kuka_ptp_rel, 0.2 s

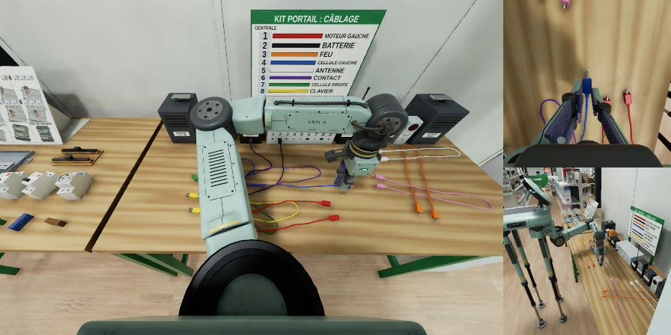R joints -20 99 79 119 -103 -91 -7, 538 -293 64, 0 -9 -100, -100 7 0, 14. Torso joints 585. Base. Head 0 50. Camera 233 0 509, 64 0 -77, 0 -100 0

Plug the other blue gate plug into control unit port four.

PTP_REL {A1 -2.39, A2 2.03, A3 -1.99, A4 -1.95, A5 -1.83, A6 -1.36, A7 -8.36}
GRIP(0.0)
